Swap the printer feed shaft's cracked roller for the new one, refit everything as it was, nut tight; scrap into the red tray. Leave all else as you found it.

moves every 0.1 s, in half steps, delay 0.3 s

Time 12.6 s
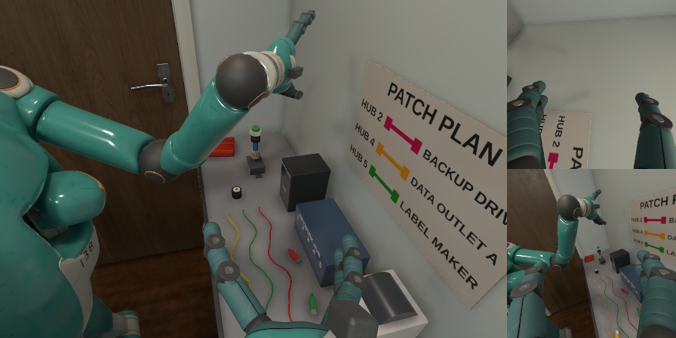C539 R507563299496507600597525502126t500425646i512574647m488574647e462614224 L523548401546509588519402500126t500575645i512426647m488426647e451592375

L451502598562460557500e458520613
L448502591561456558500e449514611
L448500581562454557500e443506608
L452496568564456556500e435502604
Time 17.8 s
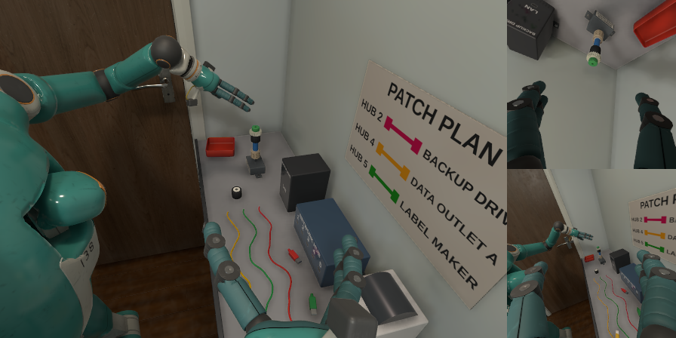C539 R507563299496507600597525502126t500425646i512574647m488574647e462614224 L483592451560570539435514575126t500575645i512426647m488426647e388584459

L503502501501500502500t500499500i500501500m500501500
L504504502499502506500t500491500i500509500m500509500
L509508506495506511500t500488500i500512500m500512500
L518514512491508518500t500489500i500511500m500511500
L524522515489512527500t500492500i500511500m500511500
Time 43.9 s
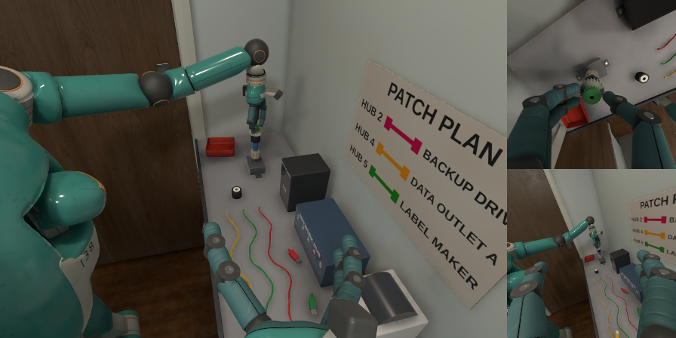C539 R507563299496507600597525502126t500425646i512574647m488574647e462614224 L501620461500600500459500409032t500525645i512476647m488475647e433578438

L500500500500608500500e494486509
L500500500500608500500
L500498500500610500500
L499502498501610502500
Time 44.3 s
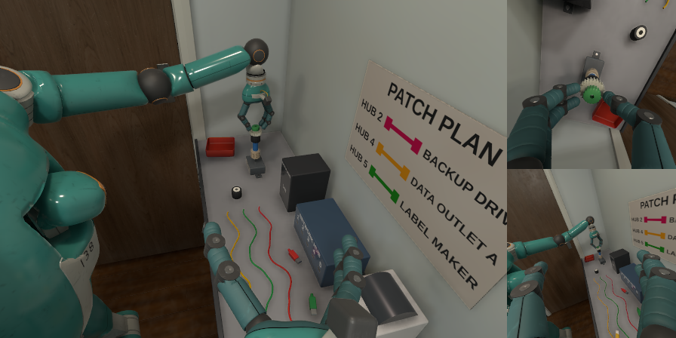C539 R507563299496507600597525502126t500425646i512574647m488574647e462614224 L501620461500600500403500476032t500525645i512476647m488475647e431576440

L500500500501608502500
L500498500500610500500
L500498500500608500500
L500502500501608502500
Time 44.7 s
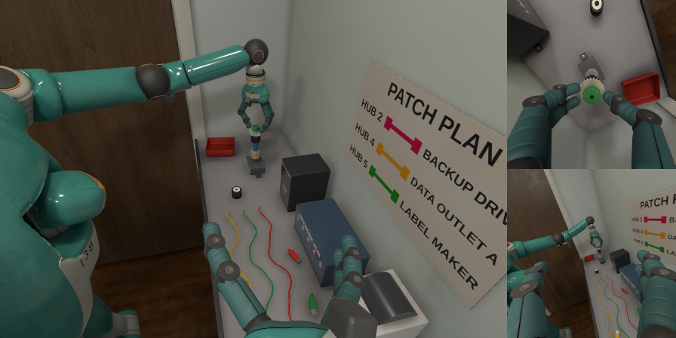C539 R507563299496507600597525502126t500425646i512574647m488574647e462614224 L501620461500600500416500554032t500525645i512476647m488475647e431574441

L500500500501610502500
L500500500501610502500
L500500500500608500500
L500500500500608500500
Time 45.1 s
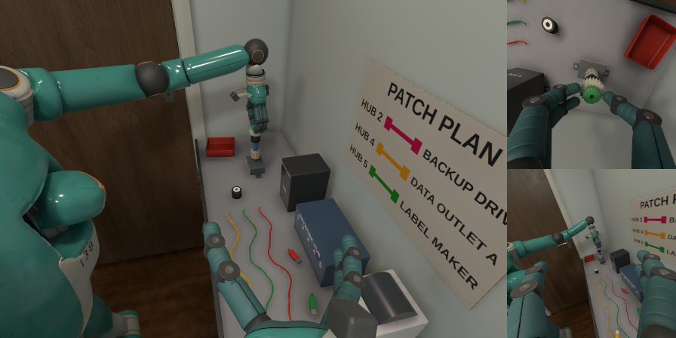C539 R507563299496507600597525502126t500425646i512574647m488574647e462614224 L501620461500600500481500598032t500525645i512476647m488475647e430572441

L500498500501608502500
L500498500501602502500
L500500500500564500500
L500502500500524500500
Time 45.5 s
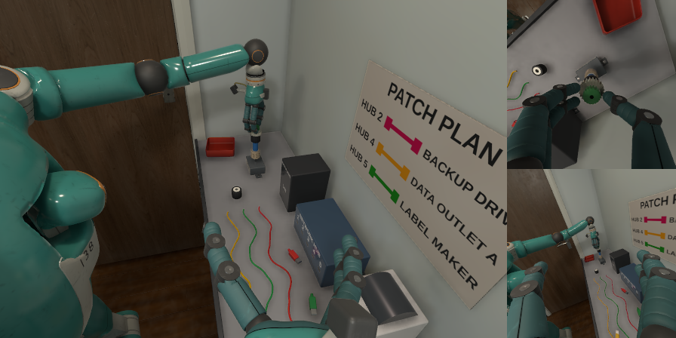C539 R507563299496507600597525502126t500425646i512574647m488574647e462614224 L501620461500600500557500582032t500525645i512476647m488475647e430571442

hold
hold
L500500500500498500500t500496500i500504500m500505500
Lt500495500i500505500
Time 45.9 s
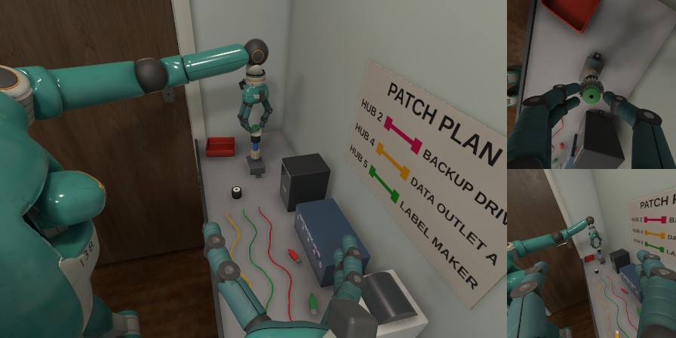C539 R507563299496507600597525502126t500425646i512574647m488574647e462614224 L501620461500600500584500554032t500525645i512476647m488475647e430571442

Li500505500m500505500
Lt500495500i500505500m500506500
Lt500495500i500505500m500506500
L500500500500494500500t500501500i500505500m500506500
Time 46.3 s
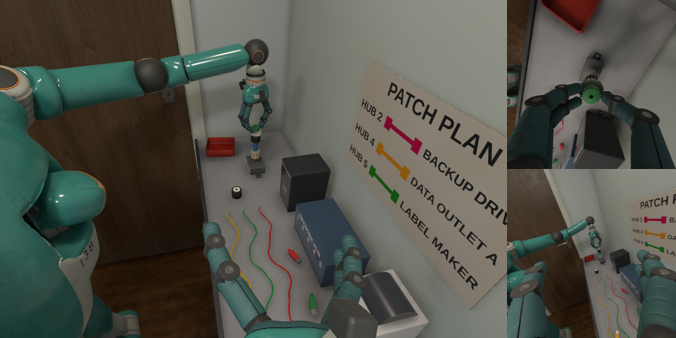C539 R507563299496507600597525502126t500425646i512574647m488574647e462614224 L501620461500600500584500554025t500522645i512479647m488479647e430571442

L500498500500456500500t500501500i500505500m500503500
L500500500499416498500t500494498i500503499m500504498
L500500500499396498500t500484495i500508497m500510496e500500500
L500500500500390500500t500477490i500513494m500516493
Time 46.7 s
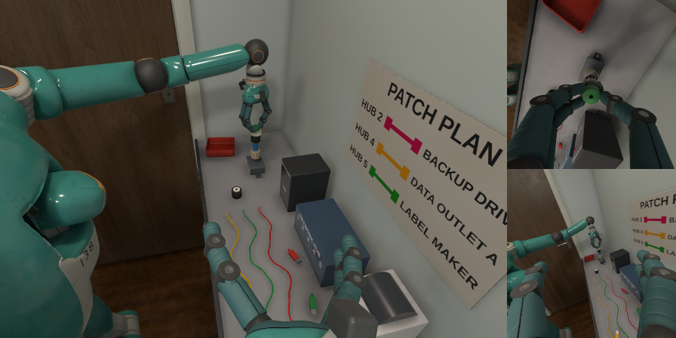C539 R507563299496507600597525502126t500425646i512574647m488574647e462614224 L501620461500600500576500565020t500521646i512484647m488484648e430571442

L500498500500390500500t500477490i500514494m500516493
L499498498499390498500i500516493m500517493
L501498497499390498500
L502498499499390498500
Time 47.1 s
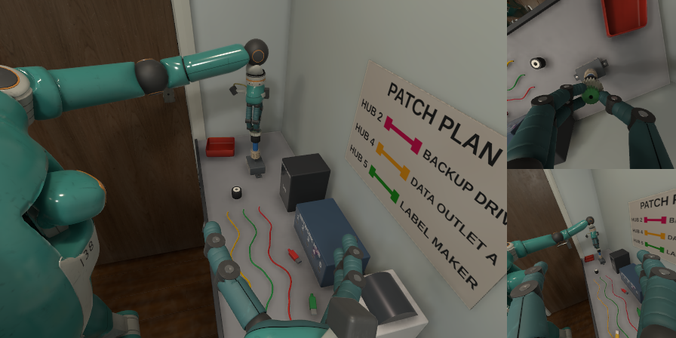C539 R507563299496507600597525502126t500425646i512574647m488574647e461614224 L501620462500600500518500598016t500518645i512485646m488485647e430571442

L502498499500392500500
L500500500500392500500
L500500500499390498500
L502500499499390498500
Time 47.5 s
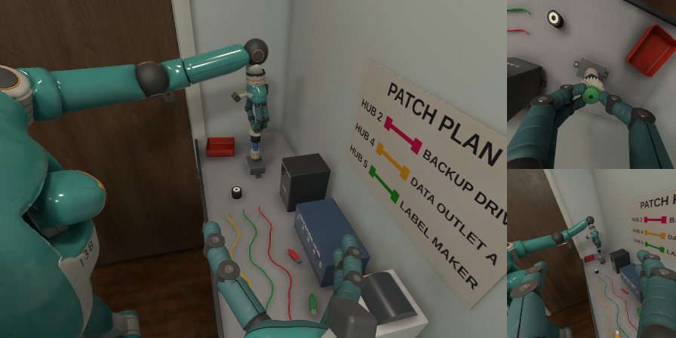C539 R507563299496507600597525502126t500425646i512574647m488574647e461614224 L501619462500600500433500575015t500518645i512485646m488485646e431573440

L502500499500390500500
L502500499500392500500e502504499
L502500499499392498500
L502500499499392498500
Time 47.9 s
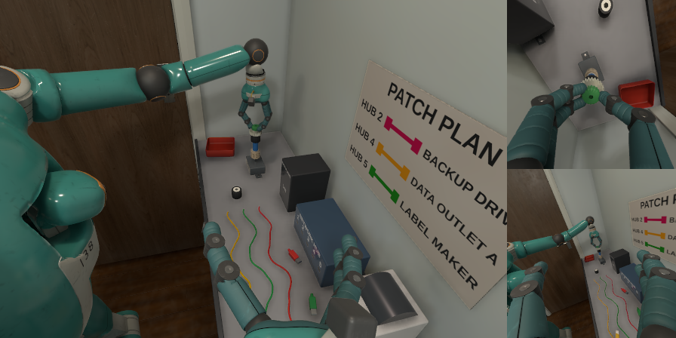C539 R507563299496507600597525502126t500425646i512574647m488574647e461614224 L501620461500600500400500503015t500518645i512485646m488485646e431575439

L502498499499390498500
L501498502500392500500
L501500502500390500500
L503500501502390499500
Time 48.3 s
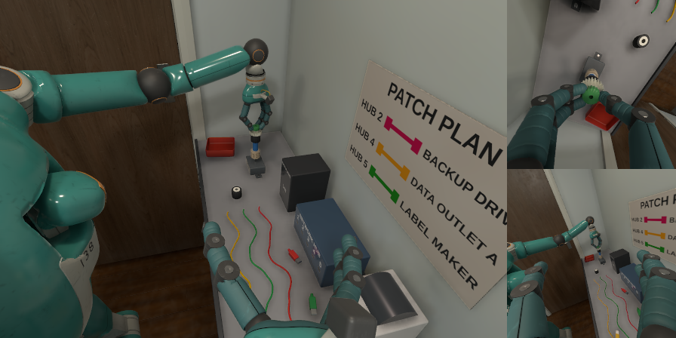C539 R507563299496507600597525502126t500425646i512574647m488574647e462614224 L501620461500600499429500430015t500518645i512485646m488485646e432577439

L500500500502390499500
L501500502499392498500
L501500502499392498500
L500498500500390500500
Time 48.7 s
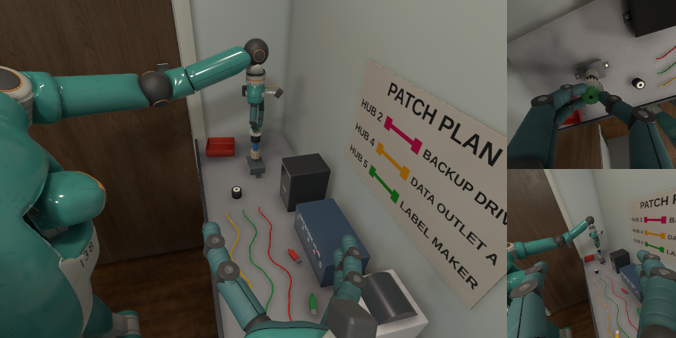C539 R507563299496507600597525502126t500425646i512574647m488574647e462614224 L501619461500600500501500400015t500518645i512485646m488485646e433579437

L500496500500390500500e504502495
L501498502500390500500
L499498503500390500500
L500498500500398500500
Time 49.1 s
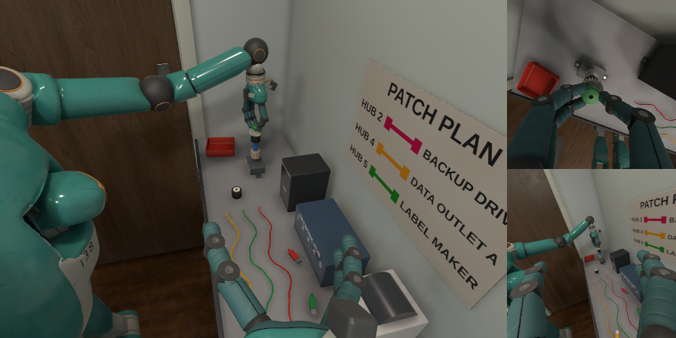C539 R507563299496507600597525502126t500425646i512574647m488574647e462614224 L501619461500600500573500432015t500518645i512485646m488485646e434580435

L500498500500436500500
hold
hold
hold
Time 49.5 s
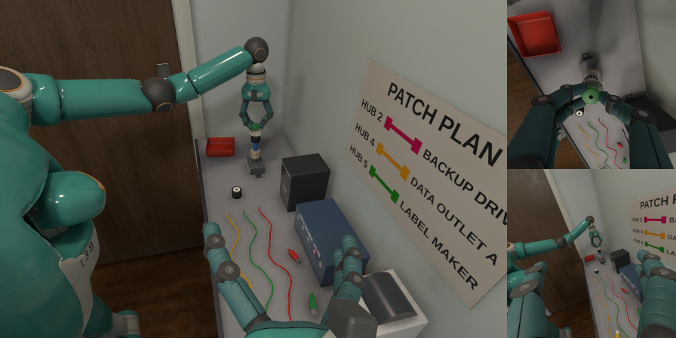C539 R507563299496507600597525502126t500425646i512574647m488574647e462614224 L501619461500600500599500490015t500518645i512485646m488485646e435581434

L500492500
L497482499502500499500
L488474501504504495500
L472474502506510491500e461524528
L453490502511518488500e430546547
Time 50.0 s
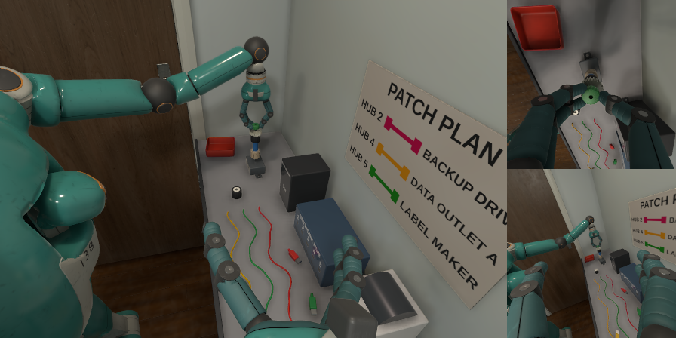C539 R507563299496507600597525502126t500425646i512574647m488574647e462614224 L501618461500600500600500494015t500518645i512485646m488485646e436581433

L438510501514524486500e411564548
L430542499511530488500e405574538
L435554500508534490500
L451580502501530502500
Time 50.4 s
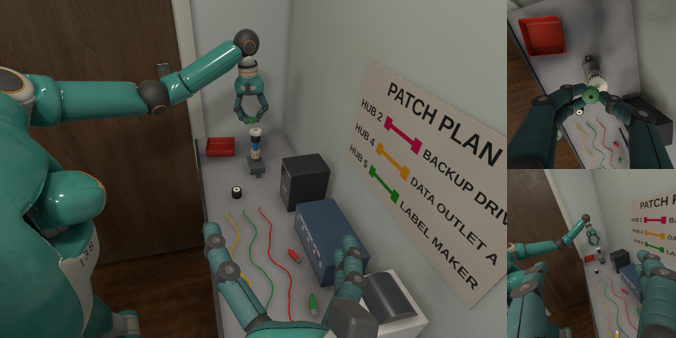C539 R507563299496507600597525502126t500425646i512574647m488574647e462614224 L496613462507600505599494487015t500518645i512485646m488485646e427586439

L471596503495524511500
L482604502491522518500
L487604502491520518500
L489600502493516514500
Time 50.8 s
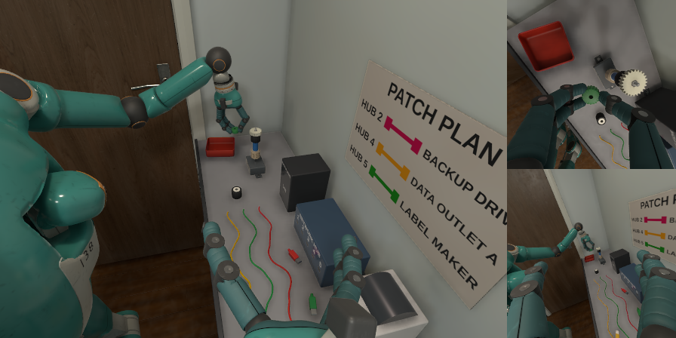C539 R507563299496507600597525502126t500425646i512574647m488574647e462614224 L483625462514599509593490465015t500518645i512485646m488485646e409600445

L493592500495512511500
L496570501
L500552500
L501534502500500500500
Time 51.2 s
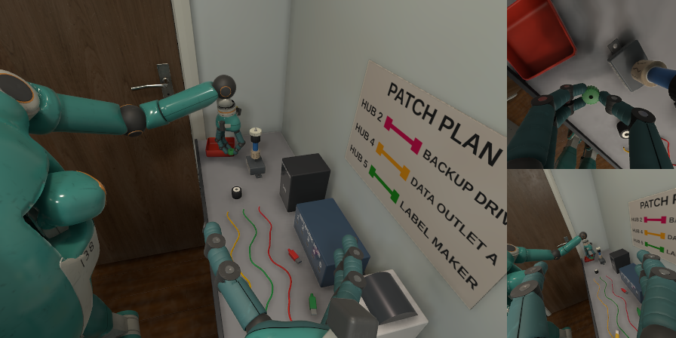C539 R507563299496507600597525502126t500425646i512574647m488574647e462614224 L479650463501600501587499451015t500518645i512485646m488485646e408606441

L500524500
hold
L500504500
hold
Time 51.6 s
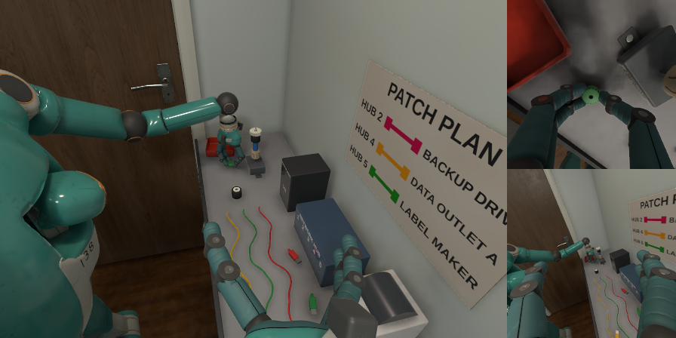C539 R507563299496507600597525502126t500425646i512574647m488574647e462614224 L479660463500600500586500449015t500518645i512485646m488485646e408608440

hold
L500502500t500489496i500508497m500508497
L500500500t500501500i500501500m500501500
Lt500502500i500499500m500499500
L500498500t500502500i500497500m500497500
L500486500t500503500i500496500m500496500
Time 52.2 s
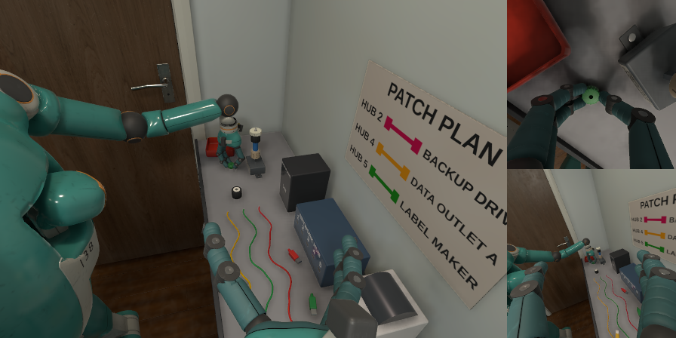C539 R507563299496507600597525502126t500425646i512574647m488574647e462614224 L479661463500600500586500449016t500518645i512485646m488485646e408608439

L502466499502502499500t500507500i500490500m500490500
L510436493505510497500t500515500i500483500m500483500e501478516
L519416485506520494500t500512500
L525402480509528492500
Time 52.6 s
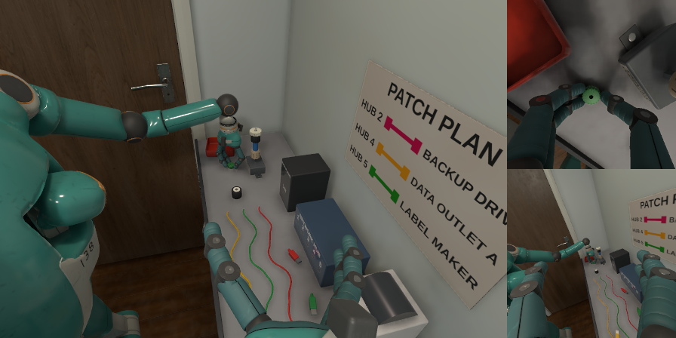C539 R507563299496507600597525502126t500425646i512574647m488574647e462614224 L478660462500600500586500449022t500521646i512482646m488482647e408608440

L529400478510532491500
L532396479512534489500m500499500e511446527
L533402480510534491500e510424537
L539418490505530497500e526416528
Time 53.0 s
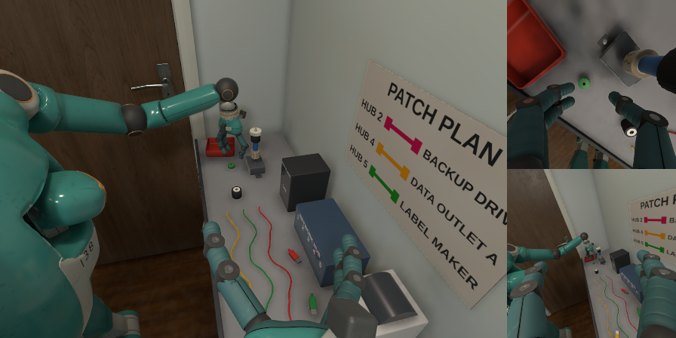C539 R507563299496507600597525502126t500425646i512574647m488574647e462614224 L482643460505600504579499439051t500535646i512467647m488467647e409603443

L549440501497524507500e549424505
L551472514492514513500e565432485
L549498523487506516500e572440471
L538514525488502515500
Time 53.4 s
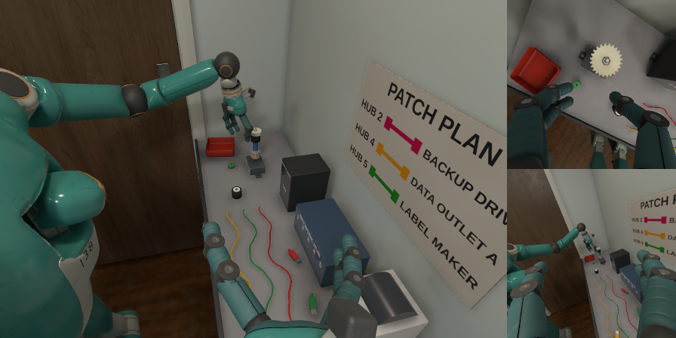C539 R507563299496507600597525502126t500425646i512574647m488574647e462614224 L490623456512599509561500421052t500535646i512466647m488466647e412589449

L524524518495500511500
L514522510498500504500
hold
hold
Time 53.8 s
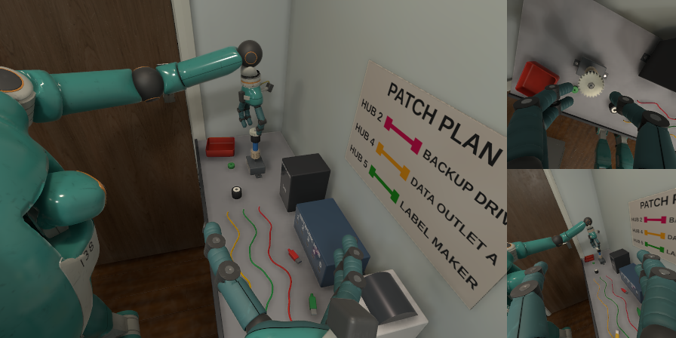C539 R507563299496507600597525502126t500425646i512574647m488574647e462614224 L500621461501600500556500417053t500535646i512466647m488466647e429576442

L499500503
hold
hold
L500500500500498500500t500495500i500505500m500505500
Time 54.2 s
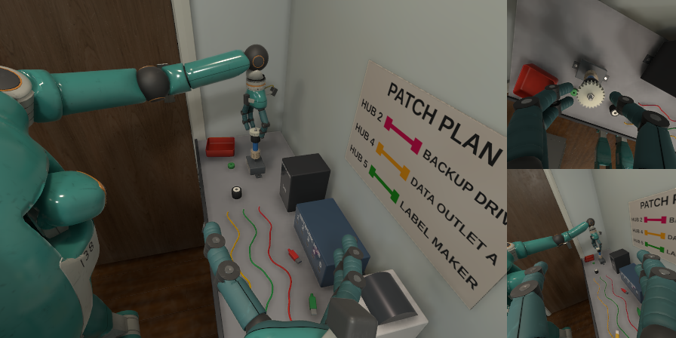C539 R507563299496507600597525502126t500425646i512574647m488574647e462614224 L501623461500600500556500417053t500535646i512466647m488466647e430576440

hold
Lt500495500i500505500m500505500
Lt500495500i500505500m500505500
L500500500500502500500t500495500i500505500m500505500
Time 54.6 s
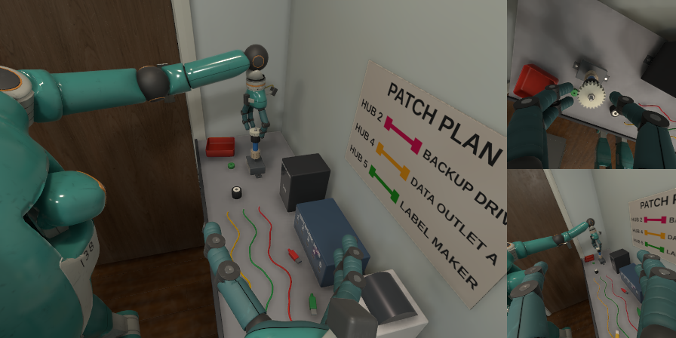C539 R507563299496507600597525502126t500425646i512574647m488574647e462614224 L501623461500600500556500417051t500534646i512466647m488466647e430576441

Lt500494500i500505500m500505500
Lt500499500i500505500m500505500
L500496500i500505500m500501500
L498474501t500495498i500502499m500503499
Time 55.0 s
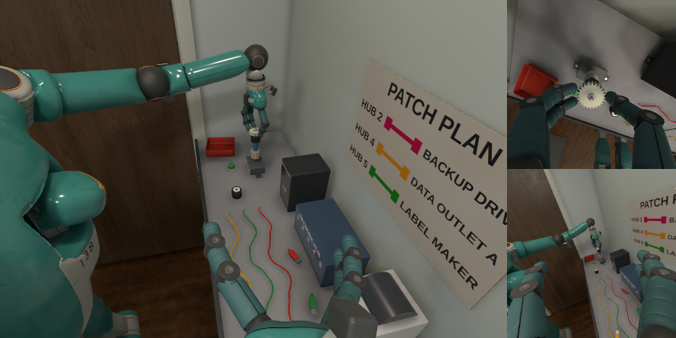C539 R507563299496507600597525502126t500425646i512574647m488574647e462614224 L501623461500600500556500417038t500528646i512473647m488473647e430576440

L499452498502500499500t500488496i500505498m500506498
L500450483504500495500t500482495i500509497m500511497
L500466464506500491500t500483495i500511497m500512497
L497492442510500486500i500512497
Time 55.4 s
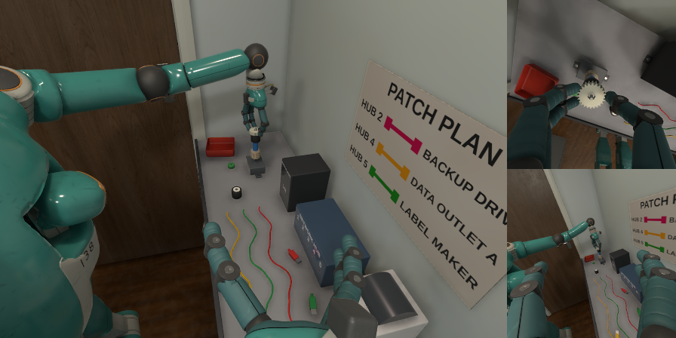C539 R507563299496507600597525502126t500425646i512574647m488574647e462614224 L501621462500600500556500417035t500528646i512476647m488475647e430575441

L496512423512500482500t500485495m500513496
L496538416509500484500e467552508
L500558421505500489500
L501580437498500501500
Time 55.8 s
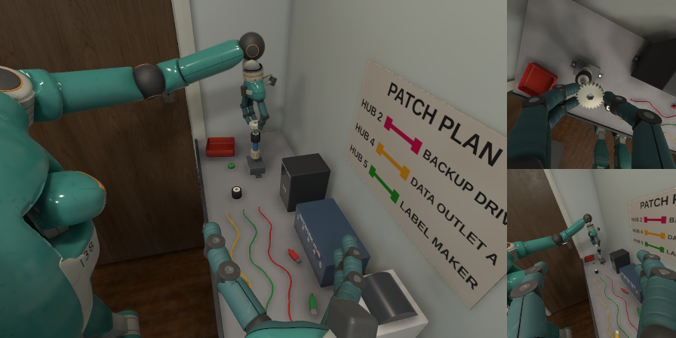C539 R507563299496507600597525502126t500425646i512574647m488574647e462614224 L501614454507600505556500417033t500525645i512475646m488475647e426577444

L502594453492500510500
L501598463488500515500
L502600467488500515500
L501596473490500514500
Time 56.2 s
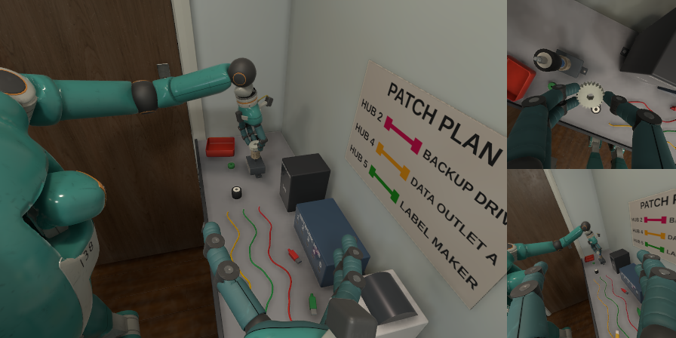C539 R507563299496507600597525502126t500425646i512574647m488574647e462614224 L501626438513599510556500417033t500525645i512475646m488475647e422588443

L501588480492500510500
L501572490496500505500
L501554497
L500536500
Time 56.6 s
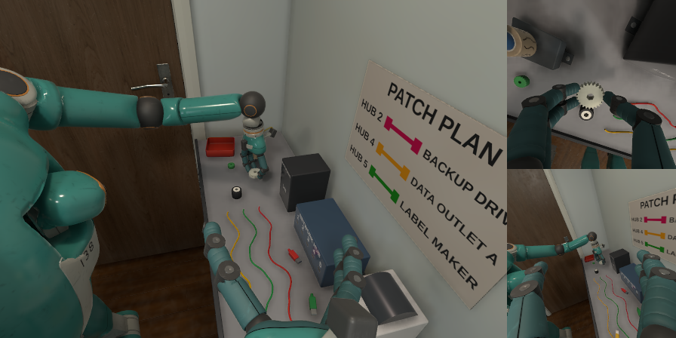C539 R507563299496507600597525502126t500425646i512574647m488574647e462614224 L501650430501600501556500417033t500525645i512475646m488475647e426598434

L500526500
L500514500
hold
hold
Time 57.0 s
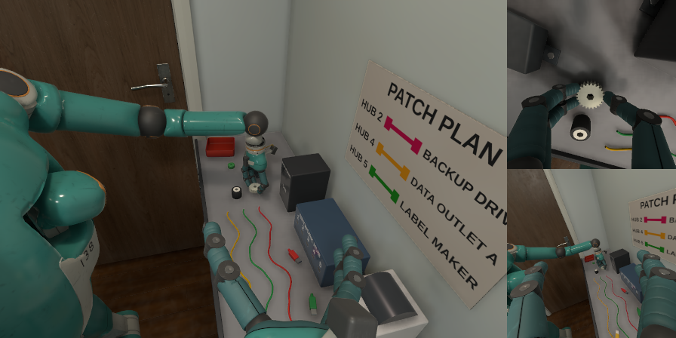C539 R507563299496507600597525502126t500425646i512574647m488574647e462614224 L501660429500600500556500417033t500525645i512475646m488475647e426600432

L500502500t500491497i500507498m500508498
L500500500t500498500i500501500m500501500
Lt500501500i500499500m500499500
L500498500t500502500i500497500m500497500
L500486500t500503500i500496500m500496500e500488507
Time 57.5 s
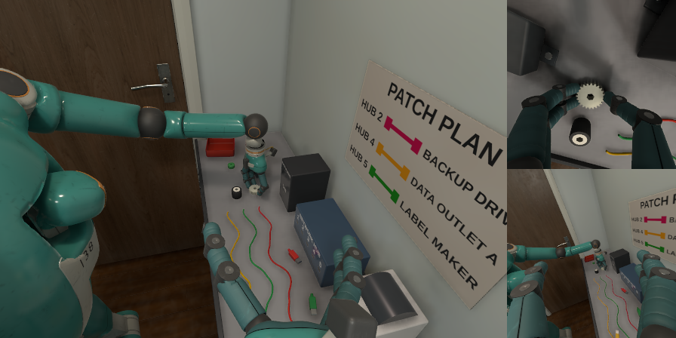C539 R507563299496507600597525502126t500425646i512574647m488574647e462614224 L501661429500600500556500417034t500526645i512475646m488475646e426601431

L498470501502500499500t500506500i500494500m500494500e497484514
L495456511506500491500t500506500i500495500
L486458519510500483500
L483456528515500476500
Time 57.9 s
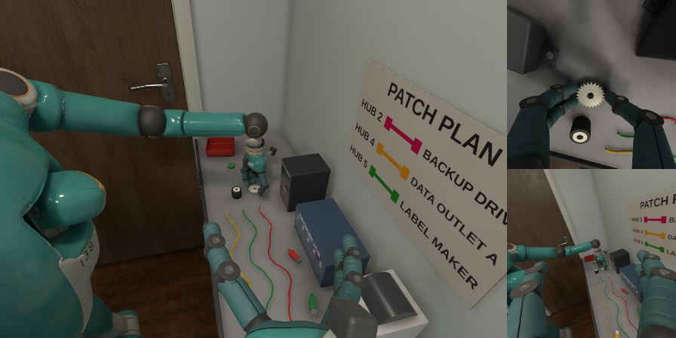C539 R507563299496507600597525502126t500425646i512574647m488574647e462614224 L501659429500600500556500417040t500528645i512472647m488471646e426600432

L481458532520500472500i500499500
L480458535520500469500
L480458535520500469500
L479460533520500469500
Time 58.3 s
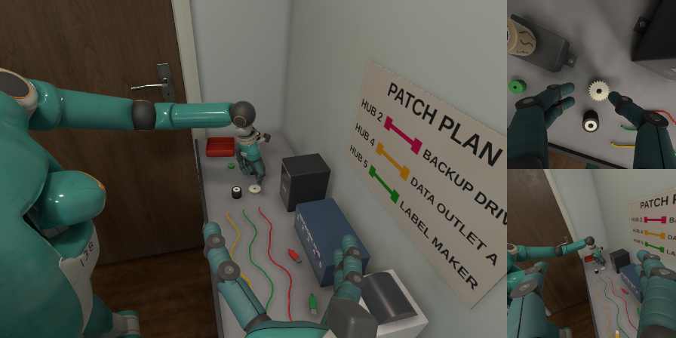C539 R507563299496507600597525502126t500425646i512574647m488574647e462614224 L498650434514599509556500417049t500534645i512468647m488468646e418599439

L479462533520500469500
L480462535520500469500
L481460537520500469500
L485462539520500472500e442488522
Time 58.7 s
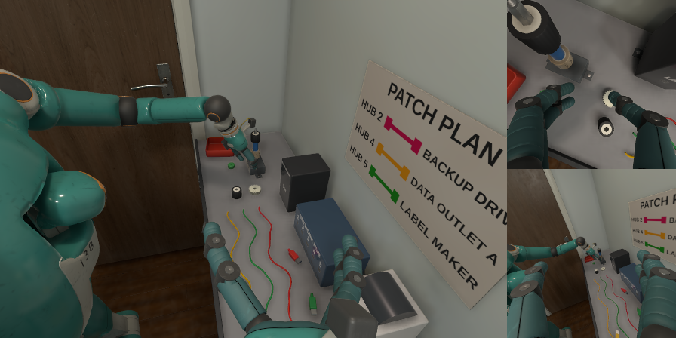C539 R507563299496507600597525502126t500425646i512574647m488574647e462614224 L494639443539588526556500417049t500534645i512467647m488468646e401599449

L494466541520500472500e452488518
L516476545516500477500
L537488548510500486500
L543496539504500492500
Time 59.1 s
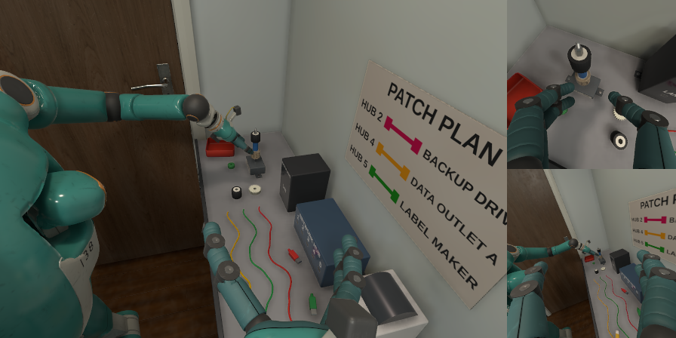C539 R507563299496507600597525502126t500425646i512574647m488574647e462614224 L492631451555575537556500417049t500534645i512467647m488468646e391598452

L535502527
L518504512
hold
L500500500
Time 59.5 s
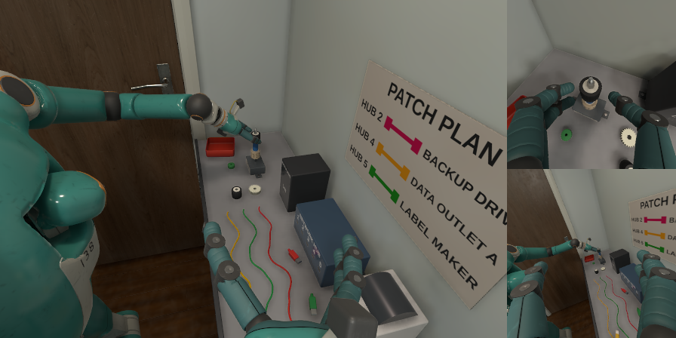C539 R507563299496507600597525502126t500425646i512574647m488574647e462614224 L500629460562567542556500417049t500534645i512467647m488467646e391598453

L500500500
Lt500496500i500504500m500504500
L498502501t500495500i500505500m500505500
Lt500495500i500505500
L498500501t500495500i500505500m500505500
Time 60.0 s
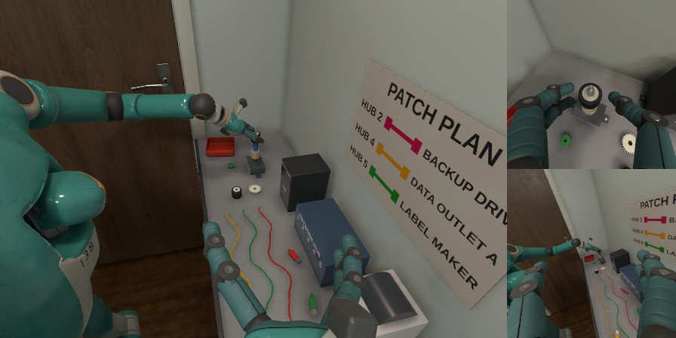C539 R507563299496507600597525502126t500425646i512574647m488574647e462614224 L500629461562567542556500417049t500534645i512468647m488468646e392598452

Lt500495500i500505500m500505500
Lt500495500i500505500
Lt500495500i500505500m500504500
Lt500495500i500505500m500504500
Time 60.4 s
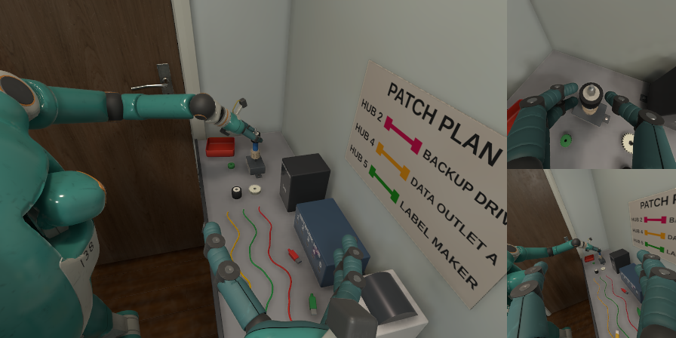C539 R507563299496507600597525502126t500425646i512574647m488574647e462614224 L500629461562567542556500417037t500527645i512473647m488473646e391598452

Lt500501500i500499500m500504500
Lt500499500i500501500m500501500
L501496502t500493498i500505499m500503499
L500482500t500487496i500509497m500506498
L500460500t500485495i500511497m500509497
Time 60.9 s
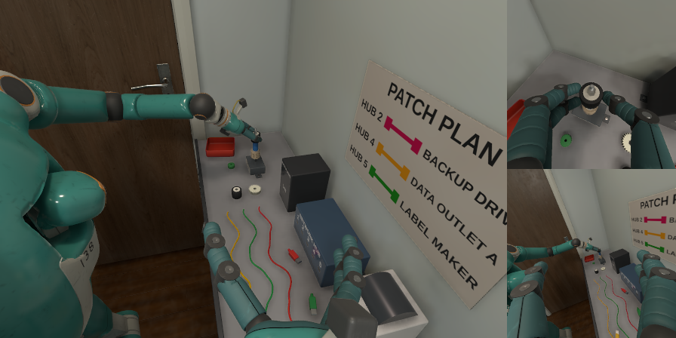C539 R507563299496507600597525502126t500425646i512574647m488574647e462614224 L500629461562567542556500417029t500524646i512477647m488477647e391598452

L500432500t500487495e507464514
L497416499t500487495i500511497m500510497e510454518
L491430490500498500500
L480462477500496500500
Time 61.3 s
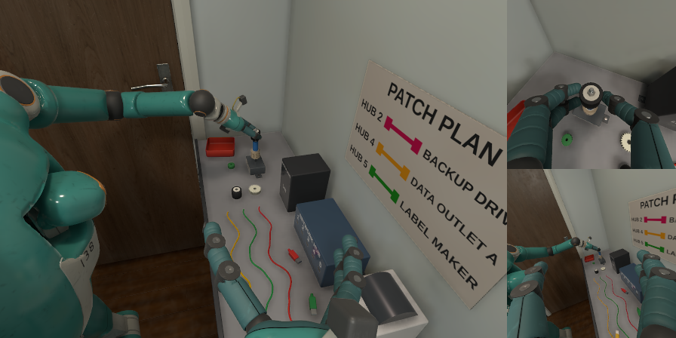C539 R507563299496507600597525502126t500425646i512574647m488574647e462614224 L500626461562567542556500417027t500522645i512478647m488478646e392597453

L467492457500490500500
L453522445500484500500
L456554445500480500500e499566469
L467578457500480500500e499600445
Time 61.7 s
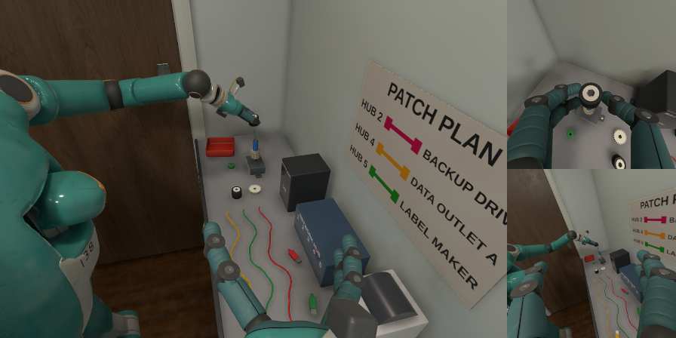C539 R507563299496507600597525502126t500425646i512574647m488574647e462614224 L498612459561567542557500418027t500522645i512478647m488478646e393590456

L482592473500480500500e496614430
L492596488500482500500e492608421
L496600493500482500500e490596417
L497596495500484500500e488578421
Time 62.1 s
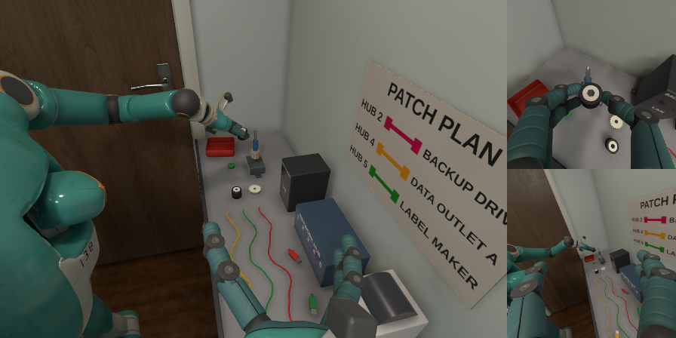C539 R507563299496507600597525502126t500425646i512574647m488574647e462614224 L489622448555567550567500426027t500522645i512478647m488478646e392603449

L498592497500488500500e486558432
L498582497500492500500e488538453
L499562498e488528465
L500546500e491526465
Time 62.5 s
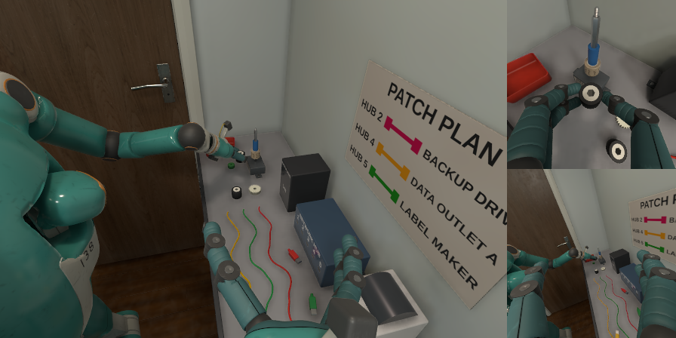C539 R507563299496507600597525502126t500425646i512574647m488574647e462614224 L487643446548567557577499436027t500522645i512478647m488478646e390624432

L500530500
L500520500
L500512500
hold
